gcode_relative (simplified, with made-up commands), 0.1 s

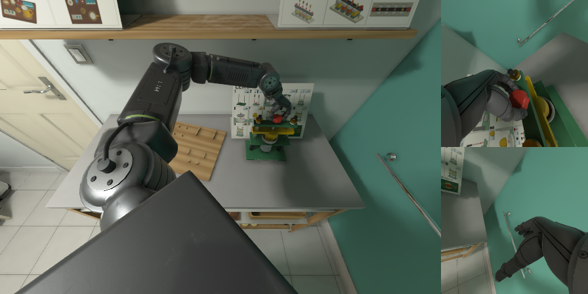R 520 -230 406, 0 0 -100, 100 0 0, 81, tips 13 -10 103, 18 89 104, 3 90 105, -11 90 102, -24 88 86. L 609 254 244, -2 2 -100, -86 51 2, 37, tips 13 -14 104, 20 -64 105, 5 -64 105, -8 -34 49, -18 -34 44. Base. Head 48 52. Camera 104 56 663, 41 46 -79, 74 -67 0

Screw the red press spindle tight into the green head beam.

T1 G91 G1 X0.1 Y-0.4 Z-0.1
T2 G91 G1 X-0.4 Y-0.5 Z0.1 A-0.2 B-0.1 C-11.7 S22.1
T2 M100 (thumb) -1.7 -0.7 -0.2
T2 M100 (ring) 0.0 -0.9 -1.0
